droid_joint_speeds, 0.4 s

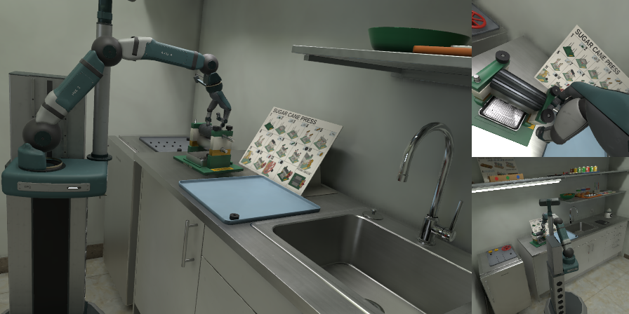R joints -99 27 69 60 0, -54 596 1103, 4 -24 -97, -16 96 -25, 23, tips 15 21 124, 16 75 126, 7 43 74. Torso joints 571. Base. Camera 1407 210 1371, -92 31 -25, 29 95 12

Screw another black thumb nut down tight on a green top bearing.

[0.03, -0.04, 0.07, -0.03, -0.02, 0.79, 0.000, 0.000, 0.000, -0.002, -0.004, -0.001, 0.000, 0.000, 0.000, 0.000, 0.000, 0.000, 0.000]
